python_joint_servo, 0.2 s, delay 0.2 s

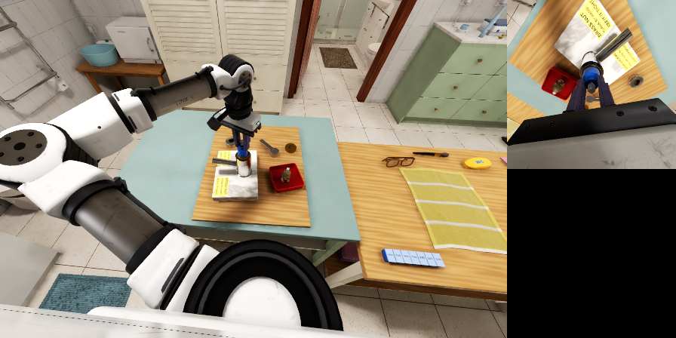R joints -71 105 84 115 -106 -88 -19, 669 82 190, 1 -2 -100, 44 90 -1, 22. Torso joints 636. Camera 244 7 620, 61 6 -79, 9 -100 0
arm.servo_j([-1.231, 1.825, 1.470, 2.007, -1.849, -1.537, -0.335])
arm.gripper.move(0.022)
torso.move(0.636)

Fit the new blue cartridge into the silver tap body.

arm.servo_j([-1.231, 1.809, 1.517, 2.025, -1.814, -1.498, -0.342])
arm.gripper.move(0.000)
